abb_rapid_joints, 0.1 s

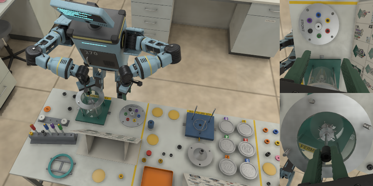R joints 118 13 -104 109 99 -76 55, 367 3 236, 0 1 -100, 61 -79 -1, 17. L joints 140 60 -117 122 -74 84 -44, 384 282 316, 1 -1 -100, 98 -19 1, 56. Torso joints 486. Base. Camera 1224 545 1539, -58 -12 -81, -21 98 0
T_ROB_R: MoveAbsJ [117.9,13.1,-103.7,108.6,99.0,-75.6,55.1], vmax, fine, tool0;
T_ROB_R: g_MoveTo 16.6;
T_ROB_L: MoveAbsJ [140.2,59.7,-117.4,122.1,-73.7,83.9,-43.7], vmax, fine, tool0;
T_ROB_L: g_MoveTo 56.0;
Set_torso [485.9];
Set_base [0.0,0.0,0.0];

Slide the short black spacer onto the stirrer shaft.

T_ROB_R: MoveAbsJ [115.5,12.6,-105.6,108.5,95.9,-73.8,55.8], vmax, fine, tool0;
T_ROB_R: g_MoveTo 0.0;
Set_base [-0.1,0.1,0.0];
